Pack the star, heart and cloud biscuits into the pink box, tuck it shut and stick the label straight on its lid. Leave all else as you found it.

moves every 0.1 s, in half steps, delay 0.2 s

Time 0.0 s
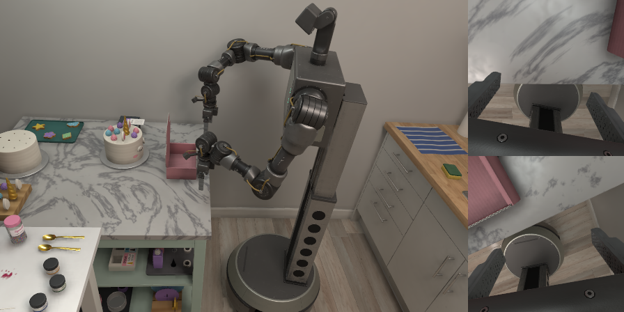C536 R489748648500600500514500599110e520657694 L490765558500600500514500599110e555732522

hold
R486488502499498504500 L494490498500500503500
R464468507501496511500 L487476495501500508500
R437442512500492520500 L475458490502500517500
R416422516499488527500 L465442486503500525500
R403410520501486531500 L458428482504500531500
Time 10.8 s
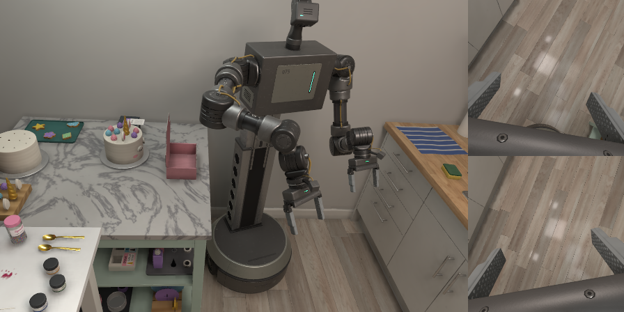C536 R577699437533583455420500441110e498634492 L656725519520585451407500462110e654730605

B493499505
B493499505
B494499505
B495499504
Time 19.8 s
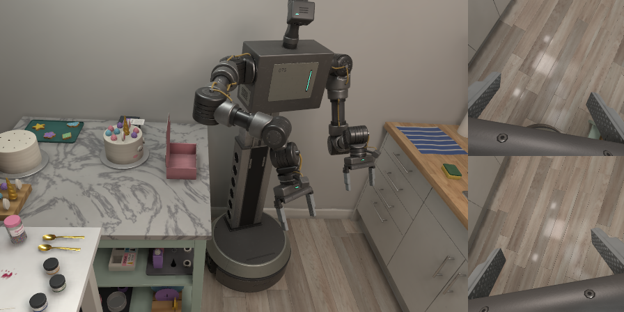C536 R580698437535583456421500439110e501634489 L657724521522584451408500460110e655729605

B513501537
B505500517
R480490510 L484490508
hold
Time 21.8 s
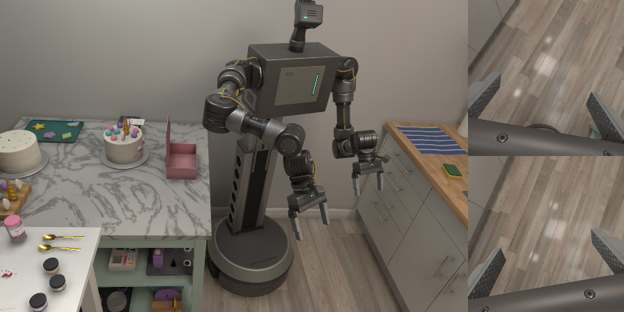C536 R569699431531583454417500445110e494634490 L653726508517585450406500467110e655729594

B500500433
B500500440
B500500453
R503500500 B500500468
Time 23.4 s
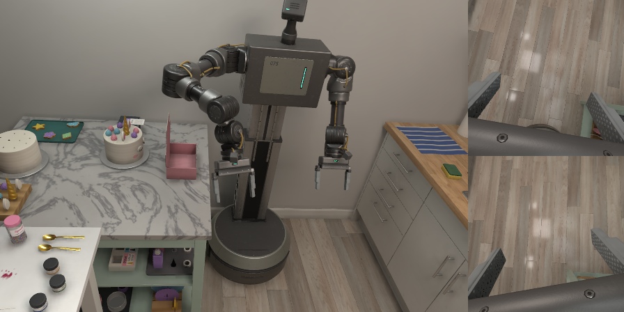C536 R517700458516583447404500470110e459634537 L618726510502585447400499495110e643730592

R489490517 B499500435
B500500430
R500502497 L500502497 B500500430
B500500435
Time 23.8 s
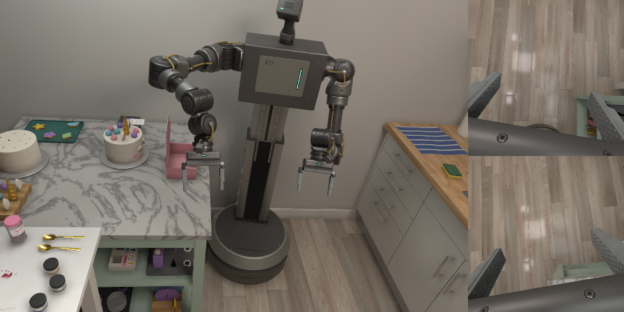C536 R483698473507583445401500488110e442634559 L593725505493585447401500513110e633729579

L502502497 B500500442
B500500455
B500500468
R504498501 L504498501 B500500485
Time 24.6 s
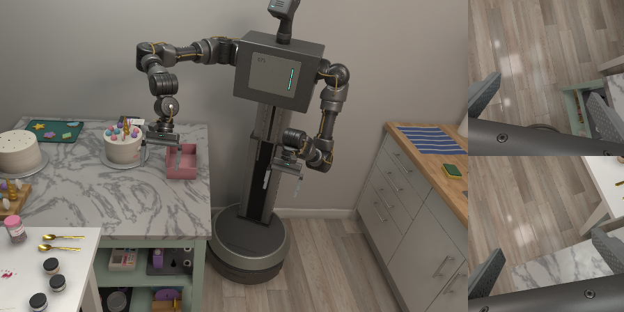C536 R453699492496583445400500508110e429634585 L566726502483585450405500532110e620730568

hold
hold
L500500500
hold
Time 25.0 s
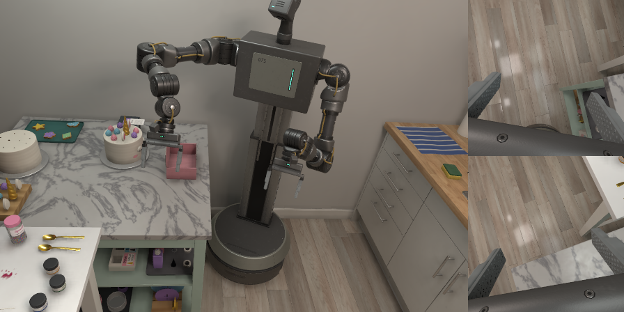C536 R453699492496583445400500508110e429634585 L566725502483585450405500532110e620730568

hold
hold
R481502505499502494500
R458506508497504488494
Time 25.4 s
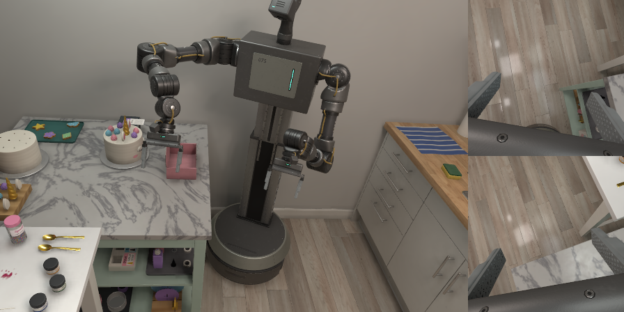C536 R453699492496583445400500508110e429634585 L566726502483585450405500532110e620730568

R420512518493508477500
R387516528487510467490
R369518537483512464500e439540600
R367516543480514467495e449538600
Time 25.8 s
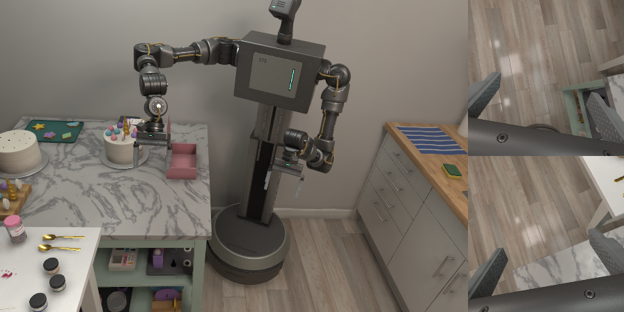C536 R439701495505581441402515512100e421640595 L566726502483585450405500532110e620730568

R373514548478514470500e457534594
R378514552477514471496
R379512560477514474500
R379510567476514476496
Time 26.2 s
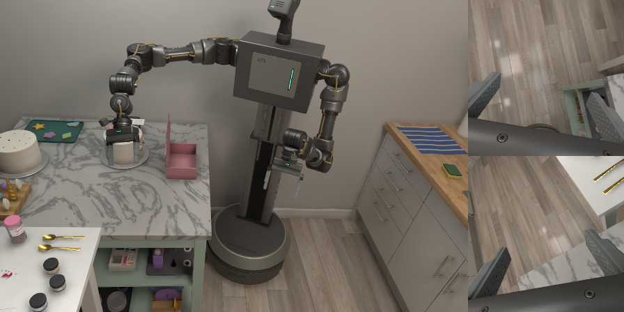C536 R412705504516568429410539517091e412647615 L566725502483585450405500532110e620730568

R378508575476516479500
R383506578478518480495
R391504585478518483500
R397502589478518486496
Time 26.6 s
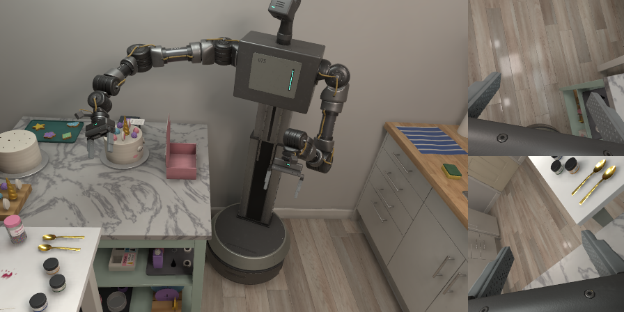C536 R387706519517553417419556519082e409654631 L566725502483585450405500532110e620730568

R399498596480518487500
R400494602483518489496
R405492608487520490500
R410490612489520491496
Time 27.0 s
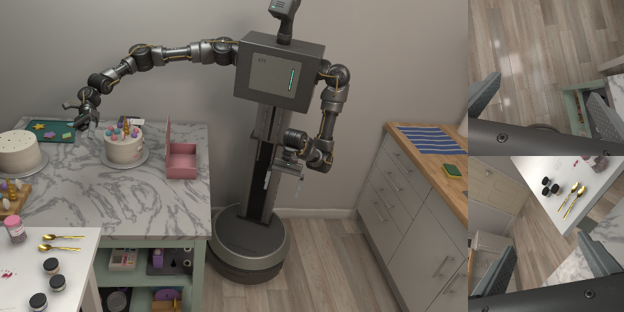C536 R366706539510540409427566520074e408658644 L566725502483585450405500532110e620730568

R417488615493520492500
R425486619497518495495
R428484624502520494500
R434484626507520495496
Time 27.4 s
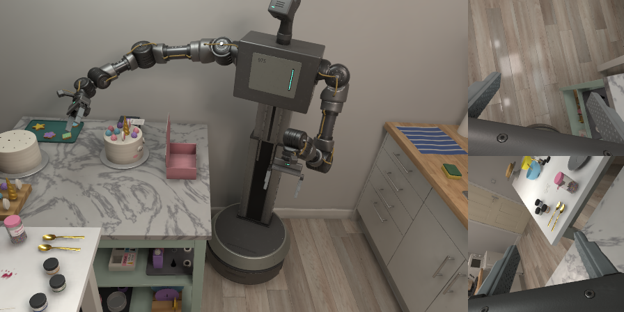C536 R349704563500535406434571526065e409657656 L566725502483585450405500532110e620730568

R440480628512520497500
R446476630517520498500
R452470635521520496500
R462468633524520496500
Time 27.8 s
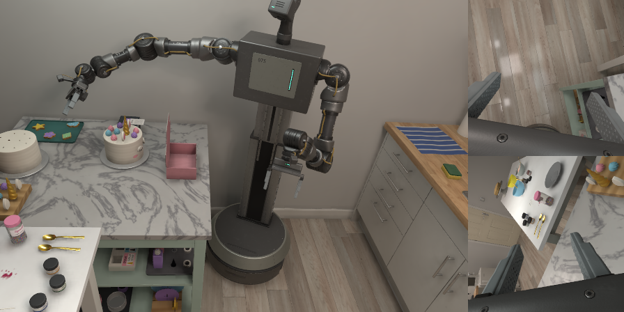C536 R336700590487542410441570541061e410649668 L566725502483585450405500532110e620730568

R468462638528524497500e516414554
R475460638532524497500e524410554
R481456640535526497500e527406547
R487452640541528496500e531394529
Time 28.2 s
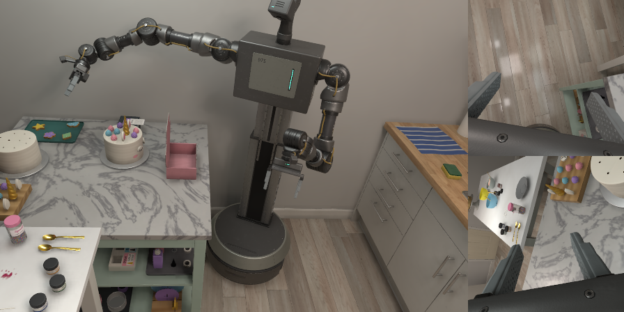C536 R329693618475558423451561562061e413633678 L566725502483585450405500532110e620730568

R494444635548532497500
R498436636554536499500
R505428633561540500500
R512426624566542501500
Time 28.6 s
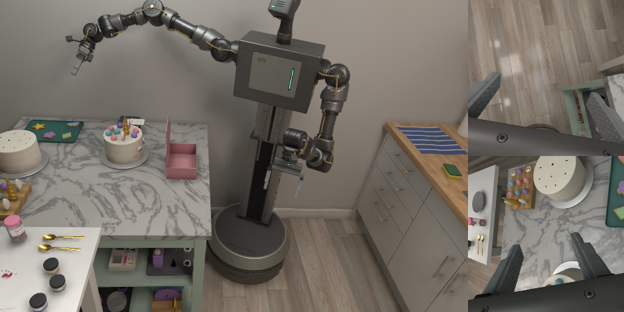C536 R327682647462579452469538587061e420610681 L566725502483585450405500532110e620729568

R514440590554532502500e524410430
R510460556537520501500e514444443
R503484525517510501500
hold
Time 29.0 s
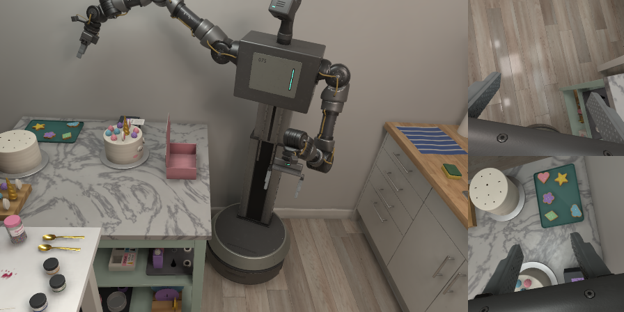C536 R330669666455589493491503600061e425591670 L566726502483585450405500532110e620730568

hold
hold
hold
hold
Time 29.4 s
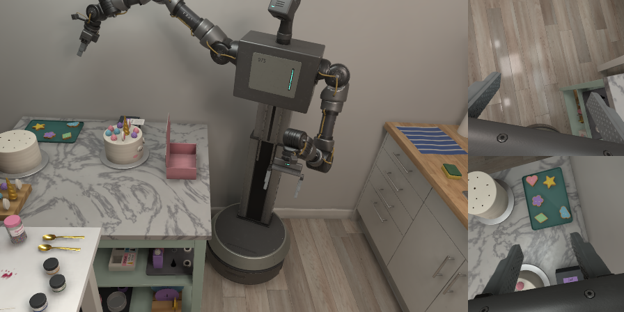C536 R329669667454589496492500600061e426590669 L566725502483585450405500532110e620729568

hold
hold
R500500500
hold
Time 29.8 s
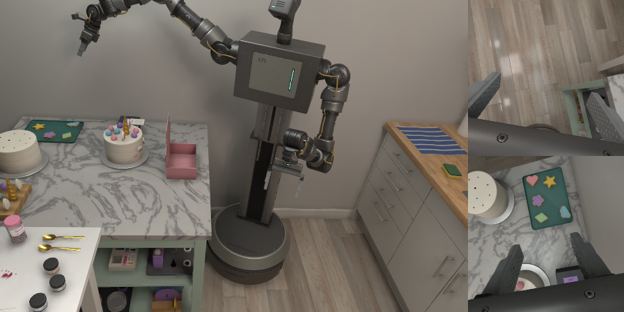C536 R329669667454589496492500600061e426590669 L566726502483585450405500532110e620729568

hold
hold
R503500500 L500502500
R502506501e500506497 L500506500e500508500
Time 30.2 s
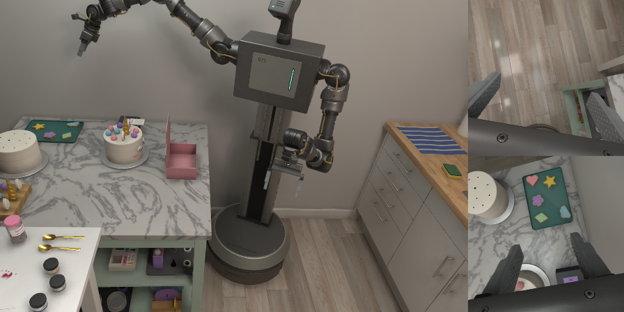C536 R329669667454589496492500600061e426590669 L566725502483585450405500532110e620729568

R500514500e500516497 L500514500e500516500
R500524500501500498500e498526499 L500522500e500524500
R500530500e500532500 L500530500e500530500
R500536500e500538500 L500538500e500538500
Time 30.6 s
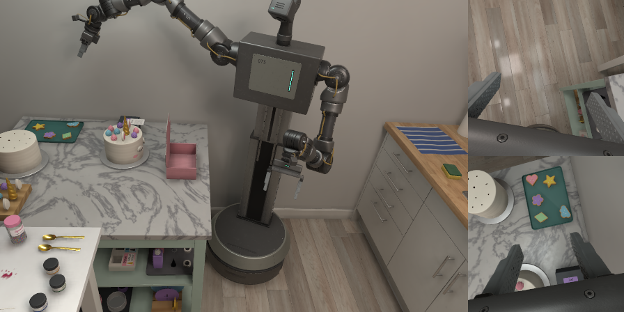C536 R329671667455589496492500600061e426592669 L566728502483585450405500532110e620732568

R500544500e500544500 L502544501e502544501
R500548500e499546502 L503548500e503544502
R500554500e499548502 L501554498e506546505
R501548498e500544500 L500550500e503544502
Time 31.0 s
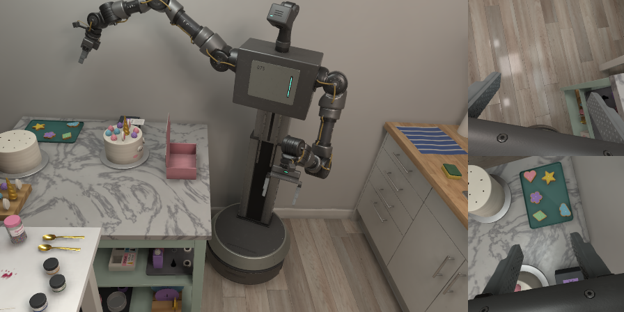C536 R329680667455589497492500600061e425601669 L566737502483585450405500532110e621741568

R501544498e500542500 L500544500e502544501
R500542500e500542500 L500542500e500544500
R502540501e500542500 L501540498e498544499
R502540501e502540501 L500540500e498542499
